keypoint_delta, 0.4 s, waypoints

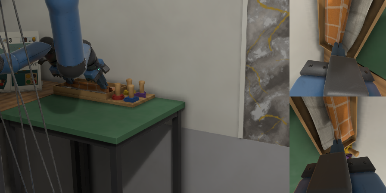R -190 499 1973, 31 81 49, 45 -58 68, 3. L -354 499 2080, 31 82 49, -44 58 -69, 2. Base. Camera 1360, -1 27 96, 100 2 0

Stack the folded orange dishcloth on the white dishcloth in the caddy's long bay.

R490514484499501498503496504 L490512484502498505498503498 B500500500
